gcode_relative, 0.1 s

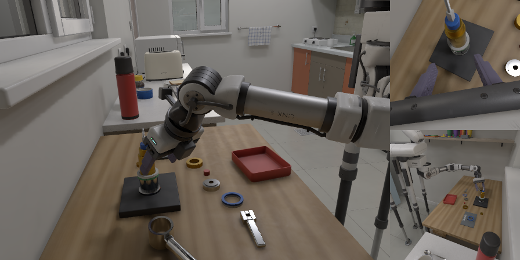R 835 -112 121, 21 -56 -80, -95 -32 -2, 67. Base. Camera 1010 450 413, -40 -85 -35, -89 44 -5

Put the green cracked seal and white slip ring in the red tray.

G91 G1 X-1.1 Y-3.4 Z0.9 A-0.9 B0.0 C0.0 S67.3
